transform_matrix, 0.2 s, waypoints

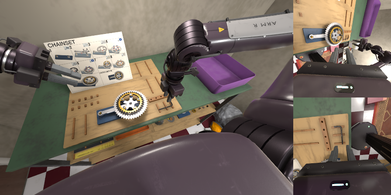R 350 -214 987, 0 0 -100, -100 -1 0, 26. L 427 127 1151, 0 -71 -71, 0 -71 71, 24. Base. Camera 122 -23 1390, 53 -19 -82, -33 -94 0
right matrix: 0.005 -1.000 0.000 0.350 -1.000 -0.005 0.001 -0.214 -0.001 0.000 -1.000 0.987; gripper: 0.026
left matrix: 1.000 0.000 -0.003 0.427 -0.002 -0.708 -0.706 0.127 -0.002 0.706 -0.708 1.151; gripper: 0.024
base: 0.000 0.000 0.000

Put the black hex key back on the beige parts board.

done
